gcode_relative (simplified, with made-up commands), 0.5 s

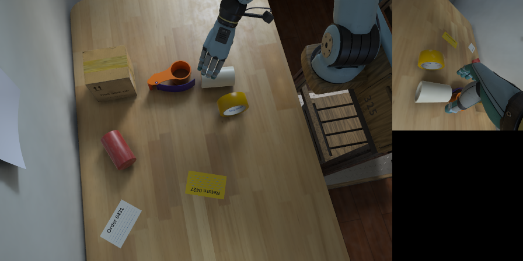R 597 -137 150, 13 -7 -99, 48 88 0, 88, tips 15 -5 124, 21 98 125, 4 98 125, -12 99 122, -28 99 105. Camera 754 353 1002, -6 -31 -95, -98 18 0

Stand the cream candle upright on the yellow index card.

G91 G1 X-19.3 Y-2.5 Z-29.9 A-0.9 B-2.0 C17.4 S87.9
